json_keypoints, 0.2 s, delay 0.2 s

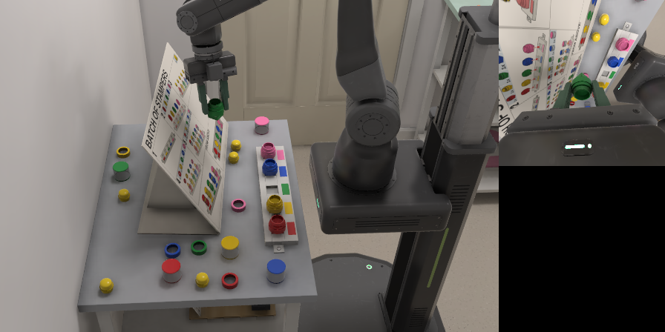R 411 -81 215, -8 25 -97, -95 -32 0, 39. Base. Camera 385 1047 1013, -4 -75 -66, -100 5 0
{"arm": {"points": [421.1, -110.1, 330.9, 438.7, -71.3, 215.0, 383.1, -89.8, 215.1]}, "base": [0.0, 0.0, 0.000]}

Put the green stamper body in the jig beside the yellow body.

{"arm": {"points": [355.3, -60.4, 254.0, 358.5, -19.5, 138.1, 315.3, -50.9, 138.1]}, "base": [-0.1, 0.2, 0.000]}
